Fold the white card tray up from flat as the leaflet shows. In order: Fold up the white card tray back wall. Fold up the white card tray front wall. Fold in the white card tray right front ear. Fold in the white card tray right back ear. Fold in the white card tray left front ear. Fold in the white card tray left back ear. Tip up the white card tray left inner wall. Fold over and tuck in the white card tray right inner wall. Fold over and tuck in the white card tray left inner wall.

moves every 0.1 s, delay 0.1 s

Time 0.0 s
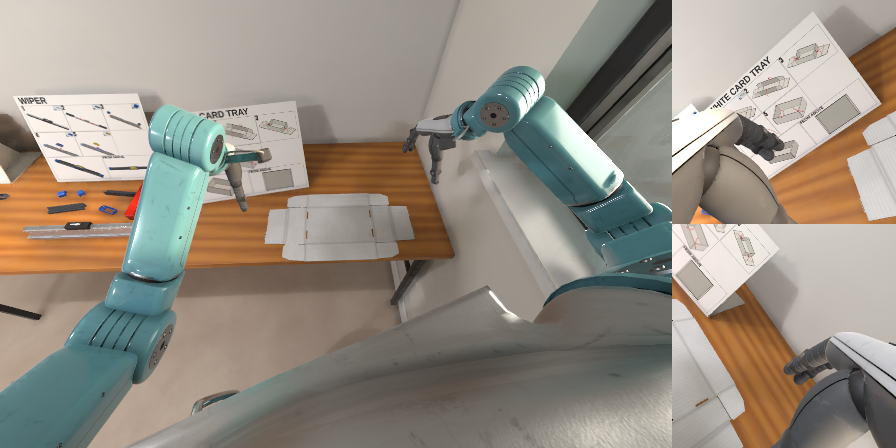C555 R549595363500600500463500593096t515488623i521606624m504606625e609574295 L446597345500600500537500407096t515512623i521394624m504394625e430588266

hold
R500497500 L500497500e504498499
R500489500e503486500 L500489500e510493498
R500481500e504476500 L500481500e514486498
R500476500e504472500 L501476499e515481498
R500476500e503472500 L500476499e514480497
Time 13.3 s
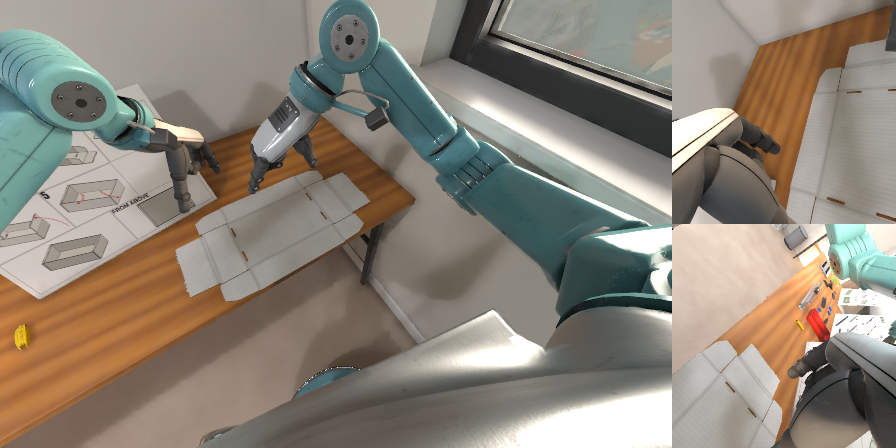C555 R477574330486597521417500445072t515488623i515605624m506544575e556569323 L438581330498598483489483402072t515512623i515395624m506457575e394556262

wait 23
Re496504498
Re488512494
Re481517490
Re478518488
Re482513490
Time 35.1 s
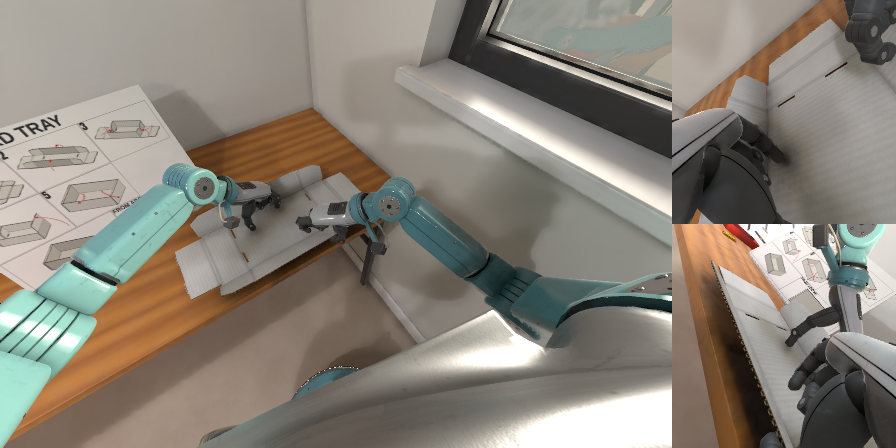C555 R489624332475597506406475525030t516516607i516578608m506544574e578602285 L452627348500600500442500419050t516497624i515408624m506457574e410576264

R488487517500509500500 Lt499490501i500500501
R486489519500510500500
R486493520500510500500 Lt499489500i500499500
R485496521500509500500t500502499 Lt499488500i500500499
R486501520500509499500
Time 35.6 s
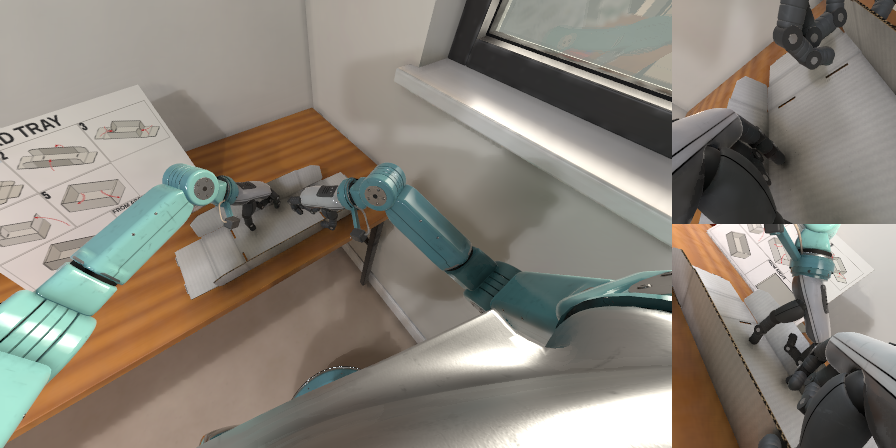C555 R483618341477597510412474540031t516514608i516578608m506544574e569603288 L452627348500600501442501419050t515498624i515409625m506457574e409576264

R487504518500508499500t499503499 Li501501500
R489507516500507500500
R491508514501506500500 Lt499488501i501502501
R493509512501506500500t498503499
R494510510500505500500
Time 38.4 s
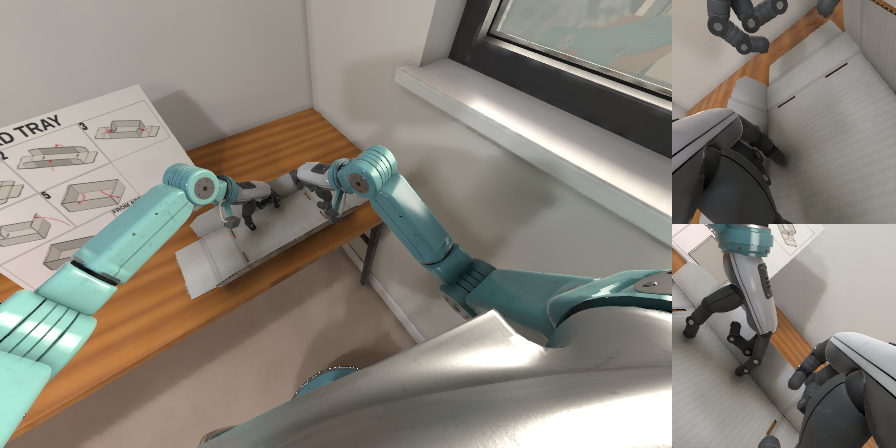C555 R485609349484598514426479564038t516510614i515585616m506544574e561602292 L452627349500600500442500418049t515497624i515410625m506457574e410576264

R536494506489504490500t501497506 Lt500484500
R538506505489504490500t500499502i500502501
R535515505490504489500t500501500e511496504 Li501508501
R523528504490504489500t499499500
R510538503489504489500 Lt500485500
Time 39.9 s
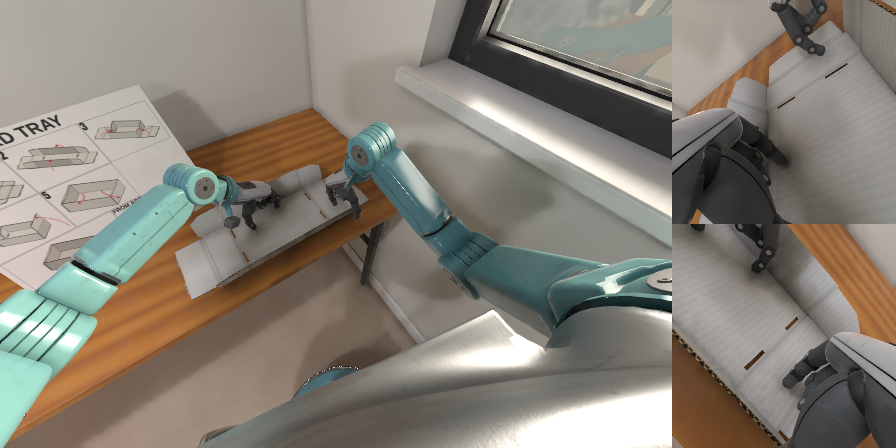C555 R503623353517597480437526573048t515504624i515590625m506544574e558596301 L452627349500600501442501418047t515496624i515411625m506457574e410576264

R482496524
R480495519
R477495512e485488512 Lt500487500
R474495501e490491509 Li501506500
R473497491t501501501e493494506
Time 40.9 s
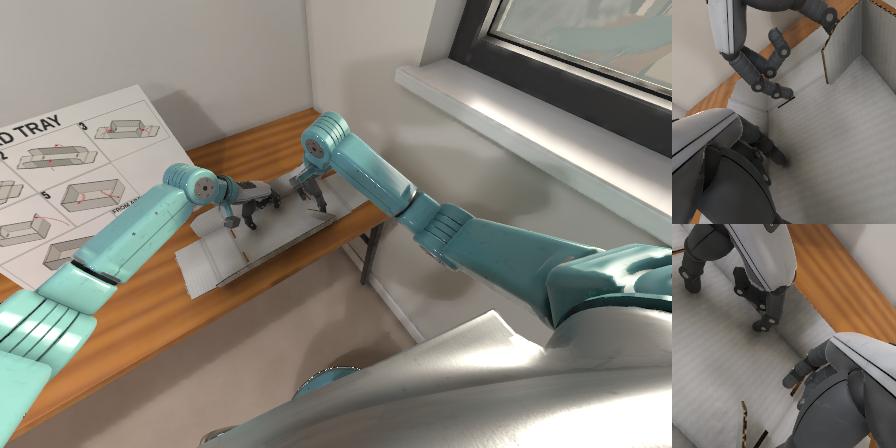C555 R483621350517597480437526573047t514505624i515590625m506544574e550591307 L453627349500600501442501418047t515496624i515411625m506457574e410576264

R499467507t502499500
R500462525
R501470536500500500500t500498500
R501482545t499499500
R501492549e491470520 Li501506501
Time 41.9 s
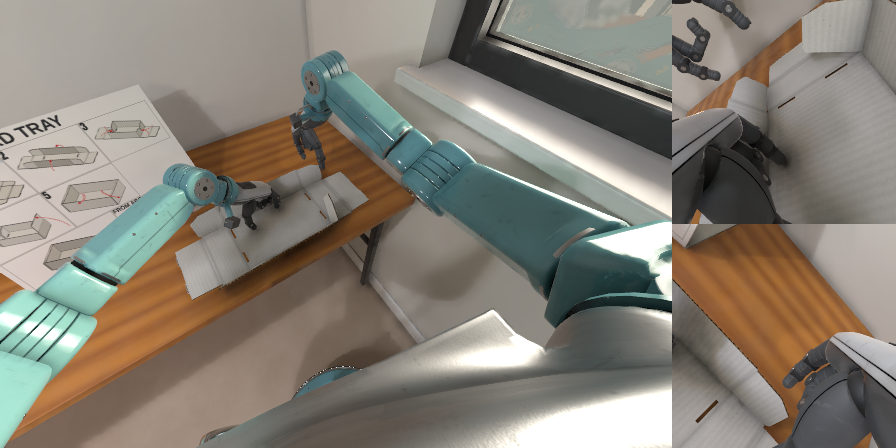C555 R484608381517596479437527573047t516504624i515590624m506544574e538566322 L453627349500600501442501418047t515496624i515410625m506457574e410576264

R501529506
R506517493
R512506484 Li501505500
R516499479
R516497477
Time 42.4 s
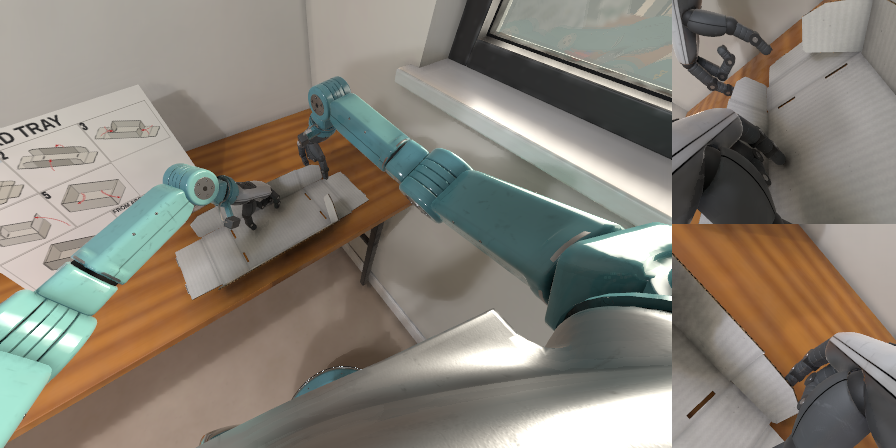C555 R487617379517597481437525574048t516504624i515590624m506544574e545575319 L452627349500600501442501418047t515496624i515410625m506457574e410576264

R510496476
R502495477
R491496478i500497501 Lt500488501
R481497481
R473500486
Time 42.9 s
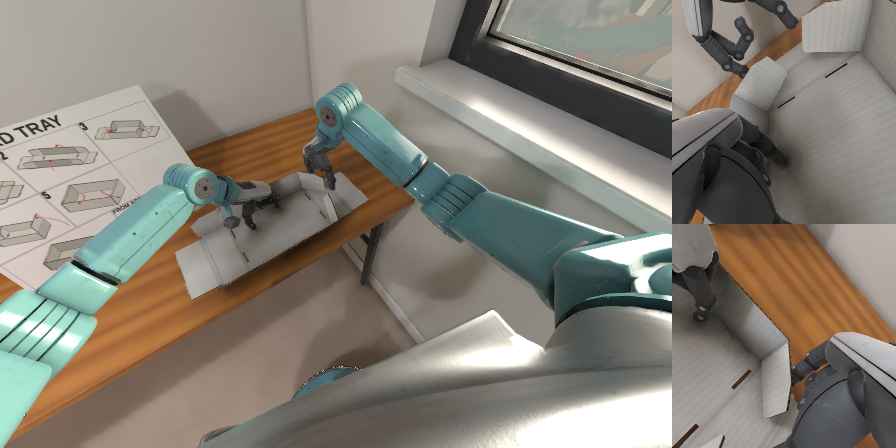C555 R488614366517597481437525574048t515504624i515590625m506544574e550581316 L452627349500600501442500418047t515496624i515410625m506457574e410576264

R469504492i500499500
R468507498
R471506503
R488494502i501501500 Lt500488500
R506481499
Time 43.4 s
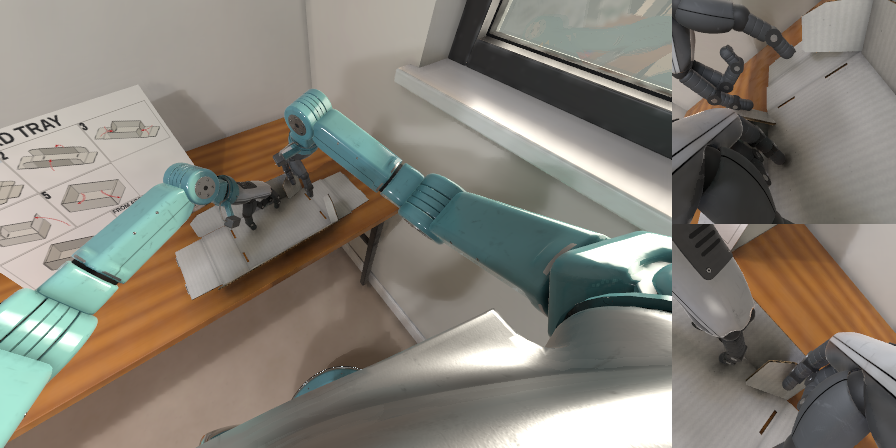C555 R474615363517597480437526573046t516504624i515588625m506544574e539578316 L453627349500600500442500418047t515496624i515411625m506457574e410576264

R511484499i501502500
R505494501
hold
hold
hold
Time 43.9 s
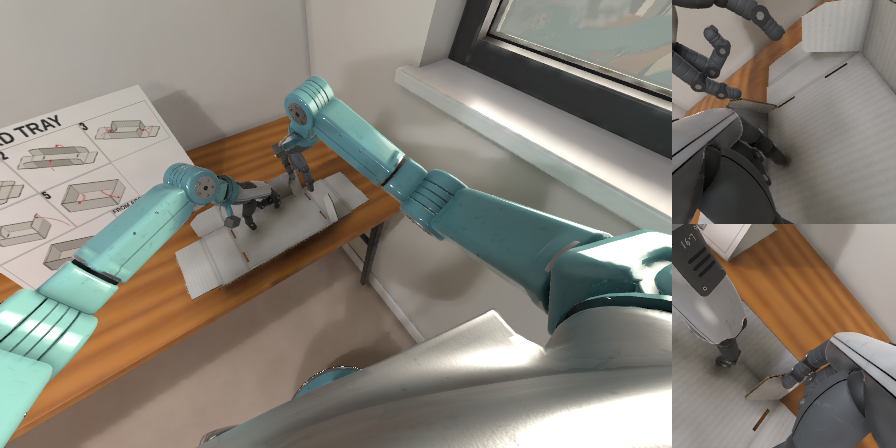C555 R477610363517597480437526574047t516504624i516589625m506544574e542578317 L453627349500600500442500418047t515496624i515410625m506457574e410576264

R500494500500492502500
R501486498500485503500i500502499
R502483496500481504500
R501485493500481504500i499500500 Li501504501
R498490489500481504500
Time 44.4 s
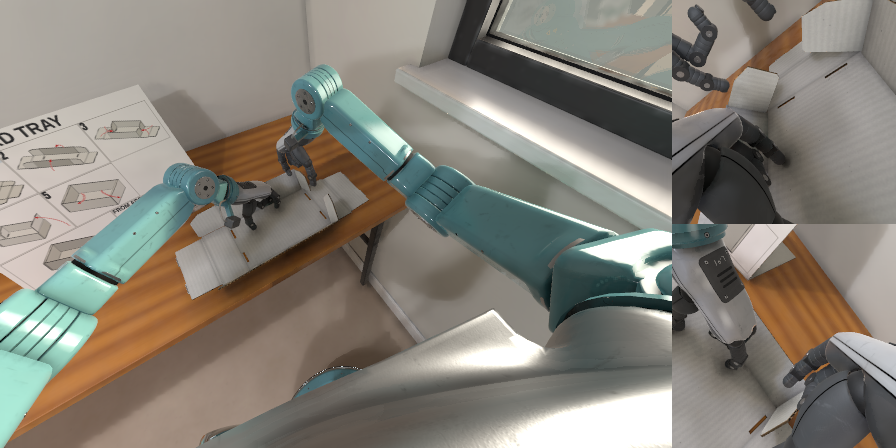C555 R478603361516598485420522556048t515504624i515591624m506544574e545577318 L453627349500600500442500418047t515496624i515410625m506457574e410576264

R494495486500481503500
R493500484500482503500 Lt500488500
R493503483500482504500
R493505484500481504500
R492505484500481504500
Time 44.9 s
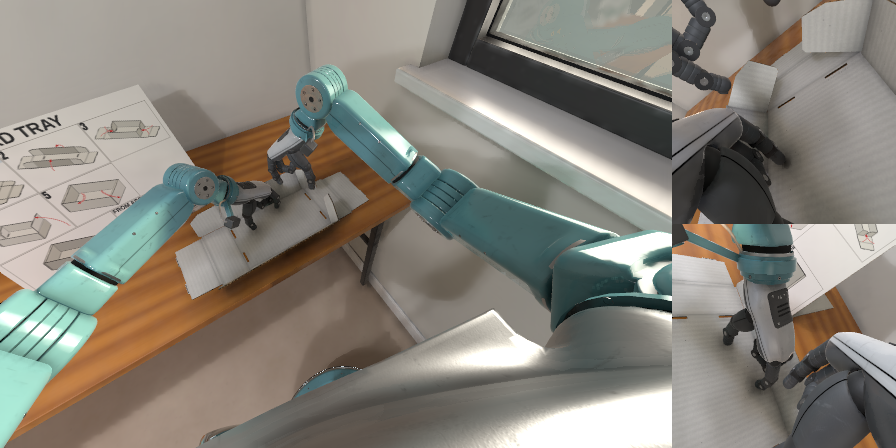C555 R474602352513599491405515526047t515504624i515590625m506544574e546579317 L452627349500600501442500418047t515496624i515410625m506457574e410576264

R492506484500482504500
R493508485500482504500
R494512487501481504500
R495515490501481503500
R497518493500482503500
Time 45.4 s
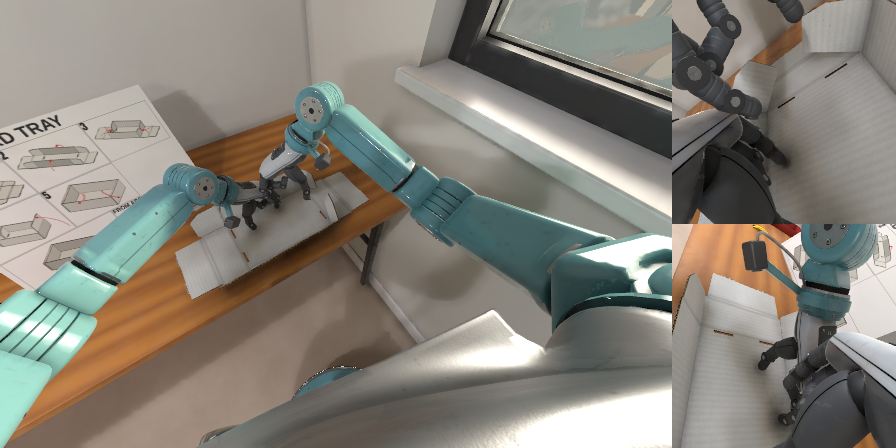C555 R471607344509600497401508493047t515504624i515590625m506544574e547581315 L453627349500600501442501418047t515495624i515410625m506457574e410576264

R498519496500482504500 Li502504500
R500520499500481504500
R500520501500481504500
R500521502500481504500
R500521501500483503500
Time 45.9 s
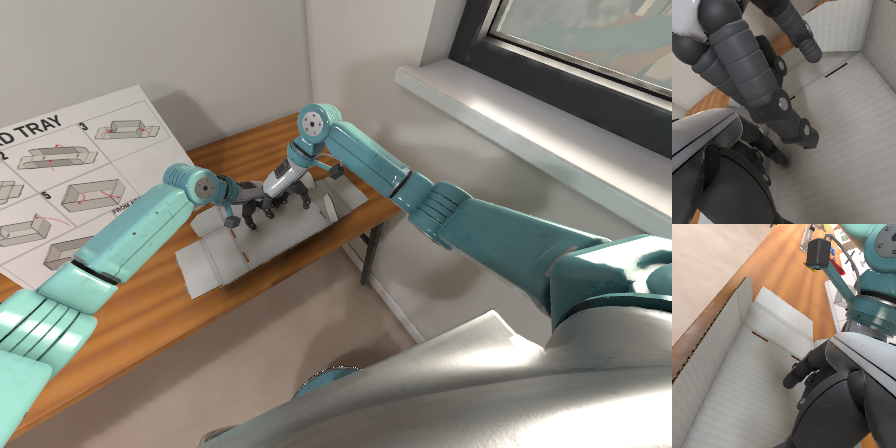C555 R471617343502600499408502460047t515504624i515590625m506544574e545582314 L452627349500600500442500418047t515496624i516410625m506457574e410576264

R500520501500488502500
R500519501500493501500 Li501504501
R500517502
R499514502
R499512501
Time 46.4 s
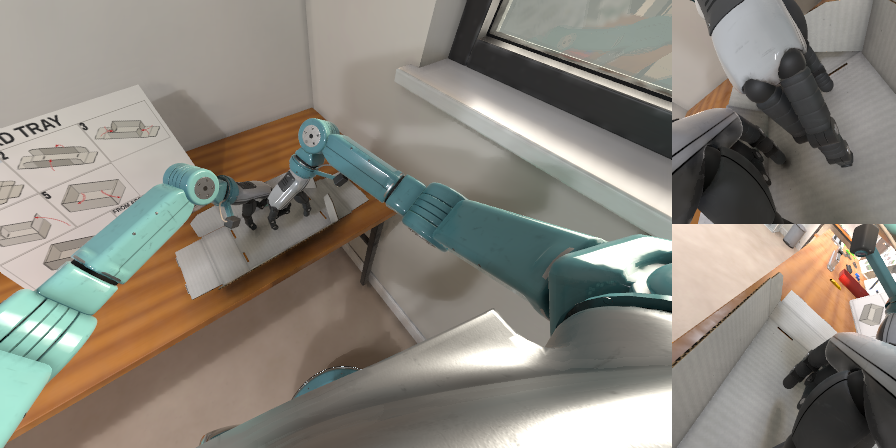C555 R471625343500600499414500449047t515504624i515590625m506544574e543583313 L452627349500600501442500418047t515495624i515410625m506457574e410576264

R500512501
R500512502
R500512502
R501513502500500500500t499500500
Li501505500
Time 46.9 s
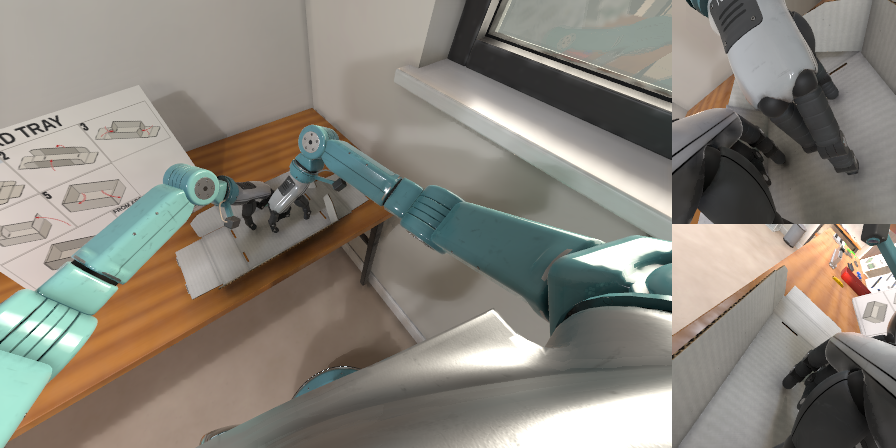C555 R470628343499600500414499449048t517503624i515589625m506544574e542583313 L452627349500600501442500418047t515495624i515410625m506457574e410576265

Rt498501500i500501500
hold
hold
Rt497502500
hold
hold
R502514501t496502500i499501500
hold
Rt496503500 Li500506501
R501514502i500502500 Li501506501
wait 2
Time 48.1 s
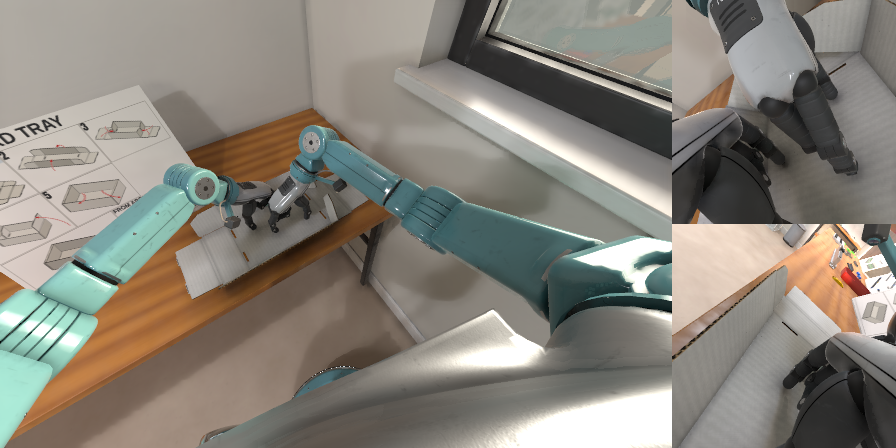C554 R470628343499600500414499449048t516503624i515590625m506544574e542583313 L452627349500600501442500419046t514495624i515410625m506457574e410576265

Rt496503500 L499497499497493500500t500490501i501503501
L499478499495486500500
Rt495503500 L499460502496483500500t500502501i501502501
R502513501t494503501 L499455500496483500500t501508499i500499499
L496463489495482500500t501509499i500498499
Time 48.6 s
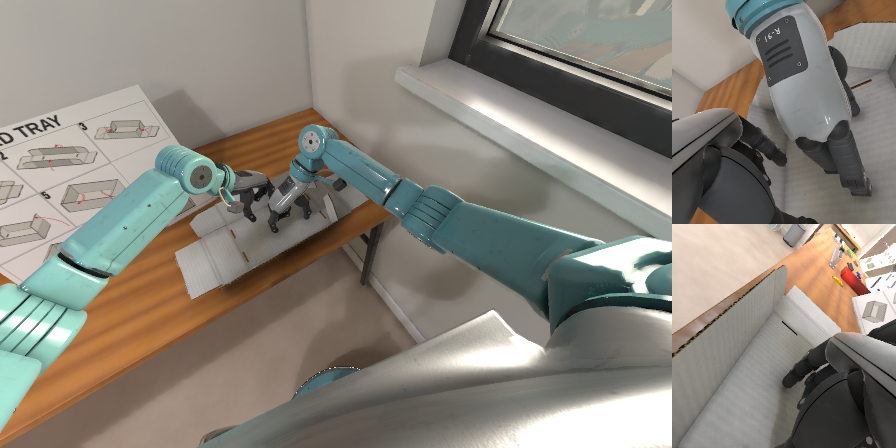C555 R470627343499600500414500449048t517503624i516590625m506544574e542583313 L452614347500600494461495408040t515490625i516413626m506457574e408572266

Ri499501501 L493472477495482500500i499498499e483491494
Rt494503500 L490485466495483500500t500503500
R501513501 L489496460494483500500
Rt493503500 L489502457494483500500
L489502457494482500500
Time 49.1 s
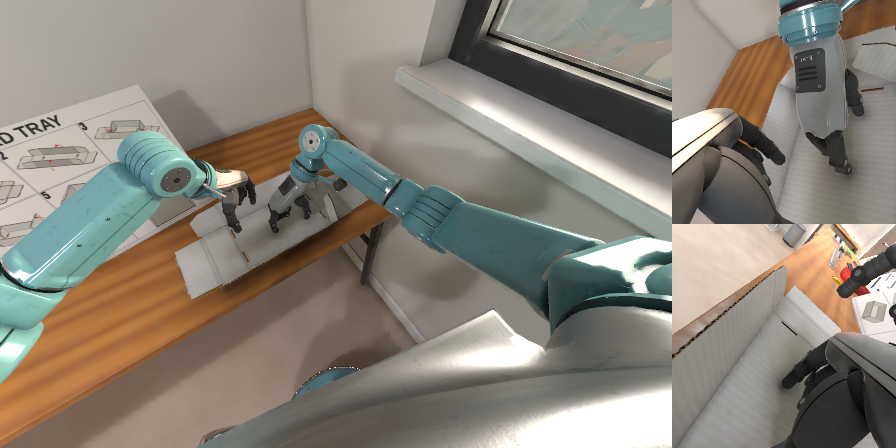C555 R470627343499600500414499449048t516504624i515589626m506544574e543583313 L448606329503599487492487401047t515496624i515411625m506457574e398572258

Rt494503499i499502499 L488502456494482500500
L488503457494483500500
Ri498502499 L489509459494483501500
Rt495503500 L490517463493483501500
L493530475493483500500
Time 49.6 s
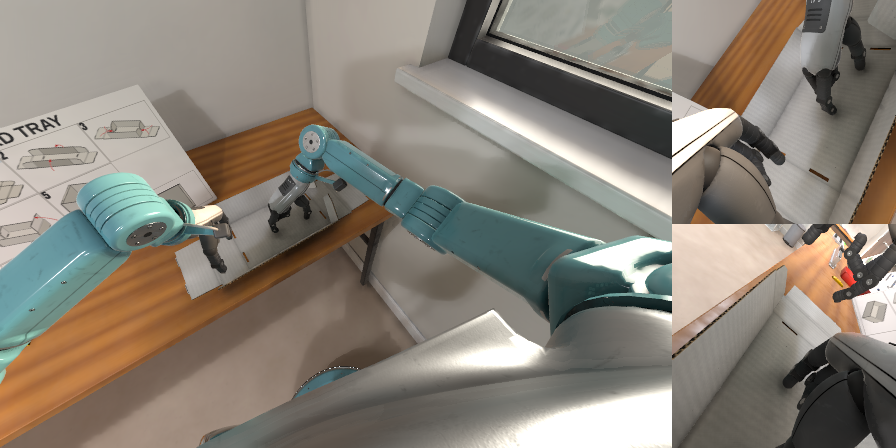C555 R470627343500600500414500449048t516504624i515590625m506544574e543583313 L443608307508598480523479405047t515496624i515411625m506457574e392577246

Rt496503500i499501500 L496540489494483500500
L498538498494483500500e510514497
Rt497503500 L499528501495484501500
L500516502497490501500
L500507501499496500500
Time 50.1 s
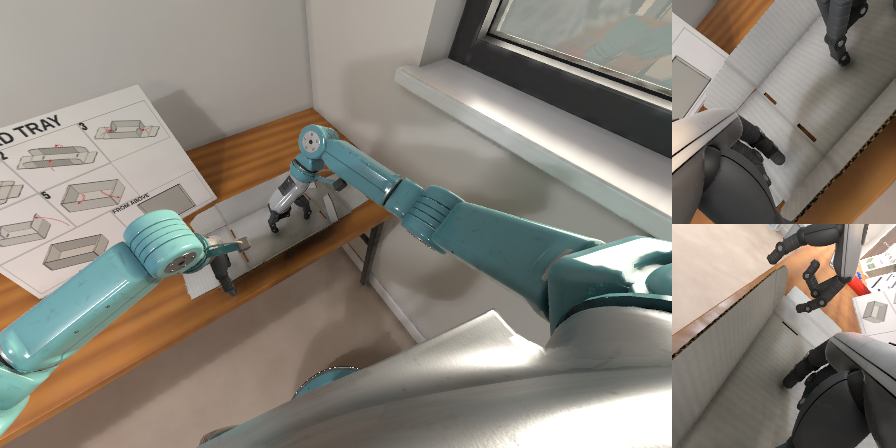C555 R470627343500600500414500449048t516503624i515590624m506544574e542583313 L442623304514596475548471417047t515496624i515411625m506457574e396583244

hold
hold
Rt497503501
hold
hold
L499501502
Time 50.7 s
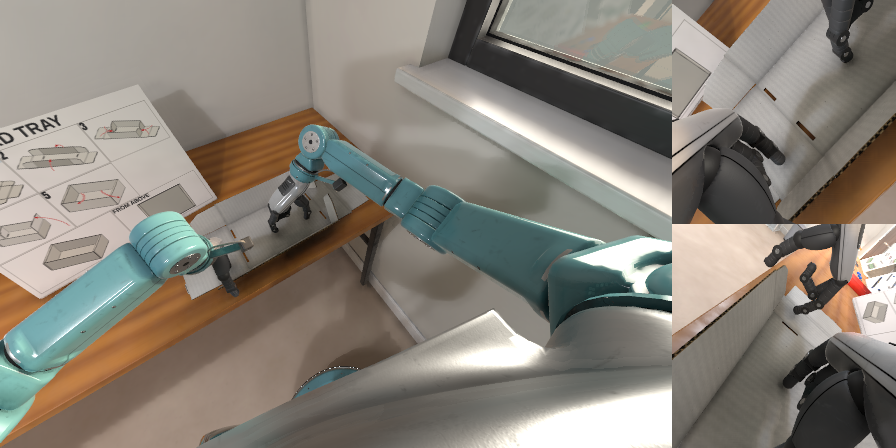C555 R470627343500600500414500449048t516503624i515590625m506544574e542583313 L442624304515596475548471417047t515496624i515411625m506457574e396583244

hold
L499501502
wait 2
Ri499501501 L491500514
L483498525
L480497529
L482497526
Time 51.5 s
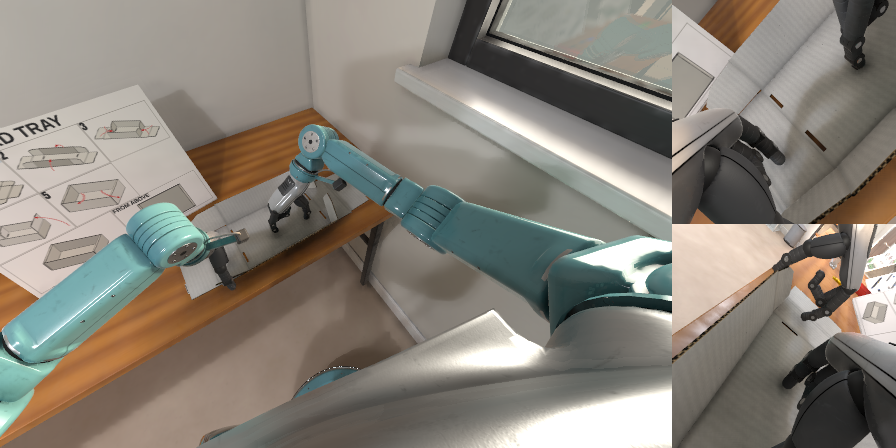C555 R470627343499600500414499449048t517503624i515589625m506544574e542583313 L438623310515596475548471417049t515497624i515411625m506457574e396581247

L489496526
Ri499502499 L497495526
L509494525t500498500
L518497522
L526500517
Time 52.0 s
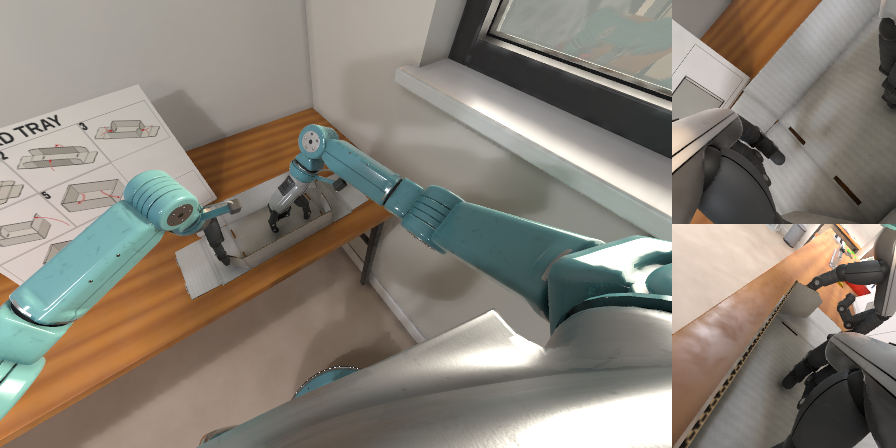C555 R470627343500600500414500449048t517503624i515589625m506544574e543583313 L436620321515596475548471417048t514497624i515411625m506457574e399579253

L529504511e519500517
L531507503
L528505499
Rt496504500 L513487500
L494467504t502500500
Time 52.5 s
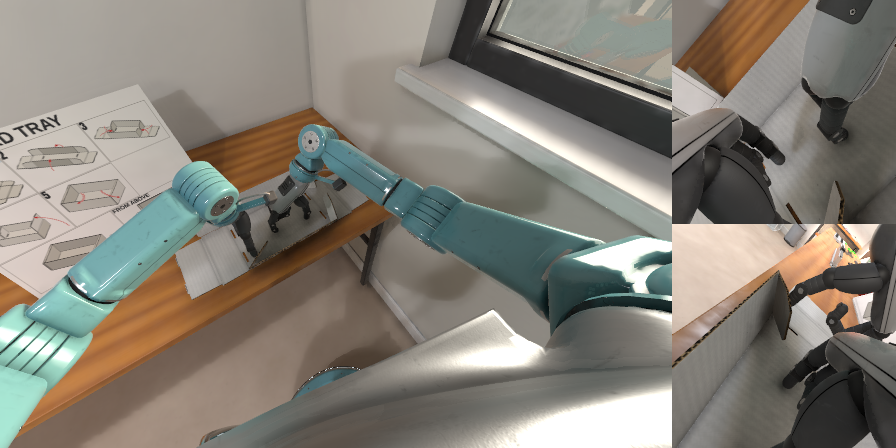C555 R470627343500600500414500449048t517503624i515590625m506544574e542583313 L451621325515596475548471417046t514495624i515411625m506457574e409579262

L476462509501500500500t502501500
L466470513
L457482516500500501500t500501500
L453492518
L451496519
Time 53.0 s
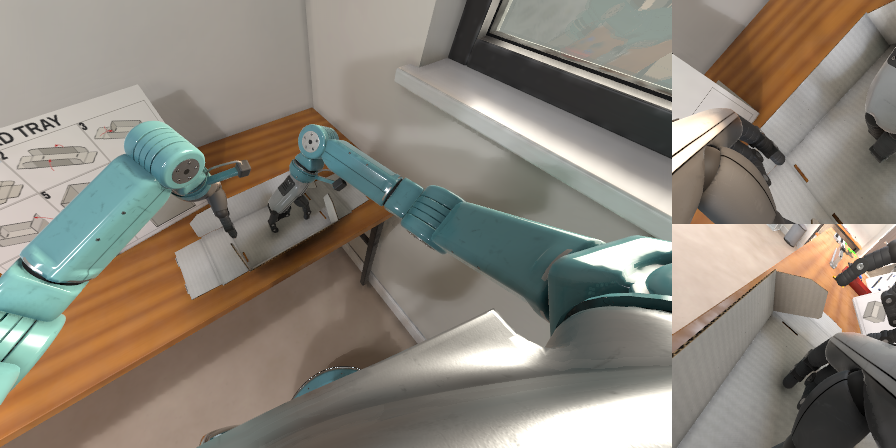C555 R470627343500600500414500449048t517504624i515590625m506544574e542583313 L438606329514596476548472417047t516496624i515411625m506457574e403572262

L453500518501500500500
L461514515e490495494
L471529511501500501500
L485533507
L496528501
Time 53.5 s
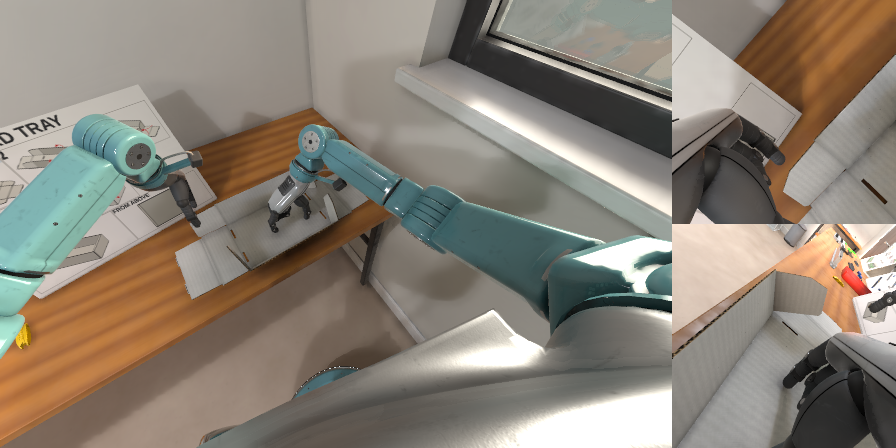C555 R470627343500600500414500449048t517503624i515590625m506544574e542583313 L416612337513596477548473417047t516496624i515411625m506457574e398570259

L507516489
L515505479
Rt496503500 L518498475
L518496477500500500500
L519496484
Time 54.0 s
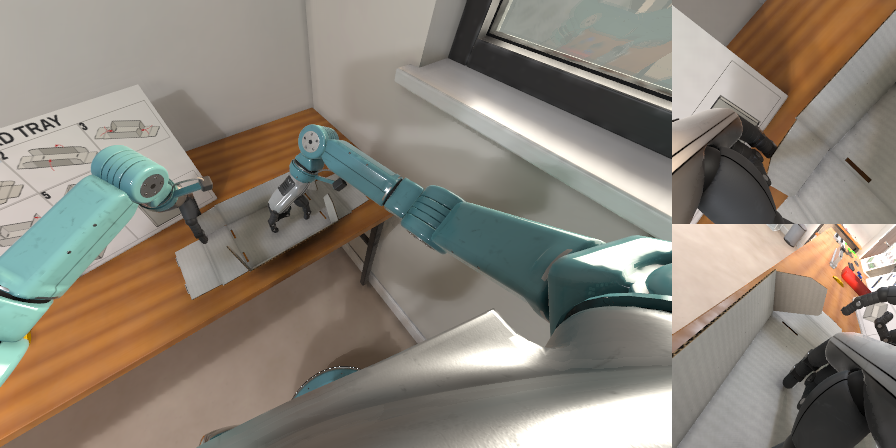C555 R470627343500600500414500449048t517503624i515590625m506544574e542583313 L421616330513597478549474416048t516496624i515410625m506457574e396574255

L522495491
L525496502i501502500
L526497512
L523500521e518495522
L518503526
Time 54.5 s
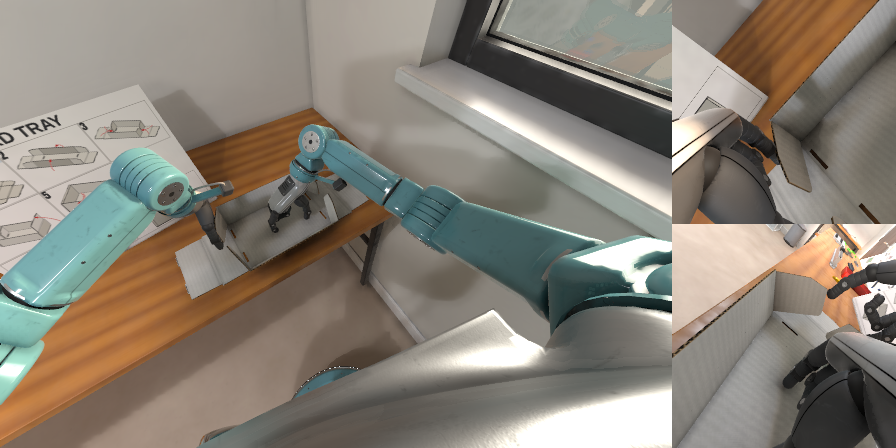C555 R470627343500600500414500449048t516503624i515590625m506544574e542583313 L434614328513597478549474417047t515496624i515411625m506457574e402575259

L512507530
L507506529
Rt497504500i499501501 L502493512
L499481494
L498484491i500499501
